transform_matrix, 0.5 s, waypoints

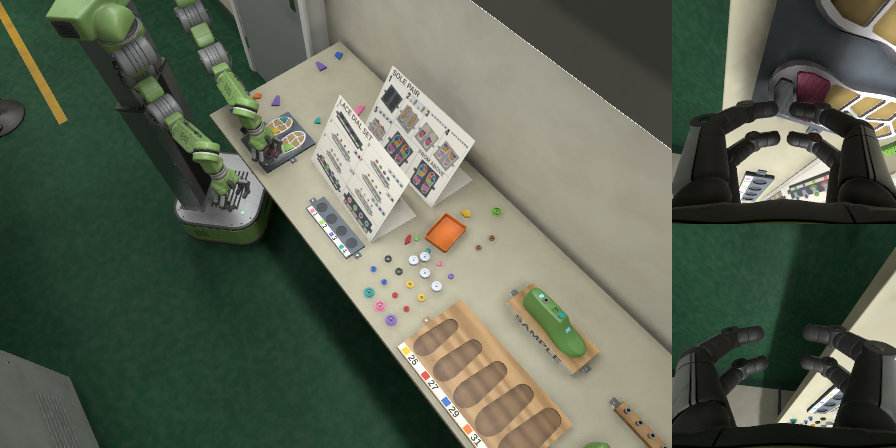R 370 -435 68, 17 -10 -98, 49 87 0, 37, tips 18 -27 131, 18 26 131, -18 26 131, -18 -26 131. L 440 -219 38, 18 -8 -98, 42 91 0, 10, tips 18 12 131, 18 -14 131, -18 -11 131, -18 11 131. Base. Camera 996 -1274 1593, -15 46 -88, 98 17 -8
right matrix: -0.853 0.492 0.174 0.370 0.481 0.871 -0.100 -0.435 -0.200 -0.001 -0.980 0.068; gripper: 0.037; thumb: 0.018 -0.027 0.131; index: 0.018 0.026 0.131; middle: -0.018 0.026 0.131; ring: -0.018 -0.026 0.131
left matrix: -0.891 0.415 0.181 0.440 0.407 0.910 -0.084 -0.219 -0.199 -0.001 -0.980 0.038; gripper: 0.010; thumb: 0.018 0.012 0.131; index: 0.018 -0.014 0.131; middle: -0.018 -0.011 0.131; ring: -0.018 0.011 0.131
base: 0.000 0.000 0.000

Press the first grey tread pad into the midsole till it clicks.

right matrix: -0.851 0.497 0.168 0.370 0.486 0.868 -0.101 -0.435 -0.196 -0.004 -0.981 0.068; thumb: 0.018 -0.026 0.130; index: 0.018 0.025 0.131; middle: -0.018 0.026 0.130; ring: -0.018 -0.026 0.130
left matrix: -0.892 0.411 0.187 0.439 0.403 0.912 -0.081 -0.218 -0.203 0.003 -0.979 0.021; gripper: 0.002; thumb: 0.018 0.010 0.129; index: 0.018 -0.008 0.129; middle: -0.018 -0.007 0.129; ring: -0.018 0.007 0.129
